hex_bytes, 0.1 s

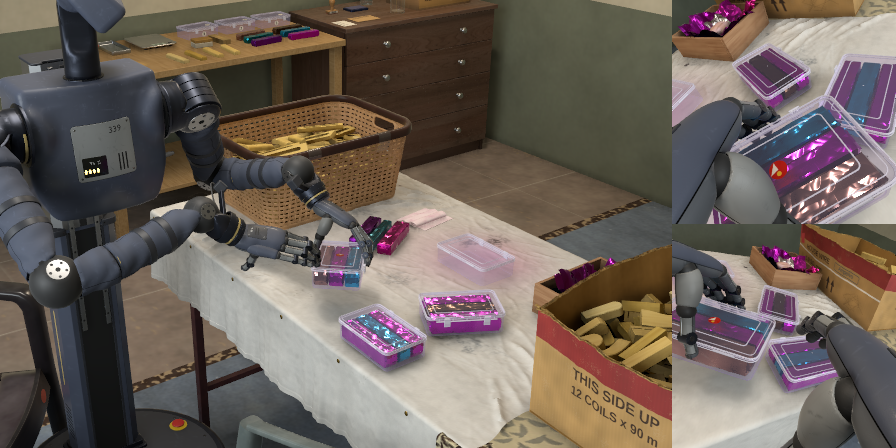R -113 879 1696, 27 90 34, 96 -24 -12, 96, tips 15 -32 110, 21 126 110, 4 127 112, -13 127 108, -30 122 87. L 8 922 1801, -3 92 -39, -98 6 20, 96, tips 16 13 122, 21 -110 121, 3 -107 125, -13 -106 121, -27 -107 101. Camera 1035, 0 42 91, 100 0 0

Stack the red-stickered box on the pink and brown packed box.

8008008008008008000008008008008008008008008008008008008008008008008008008008008008000AB80080080080080080080B80C8028008008007F27EC7FD
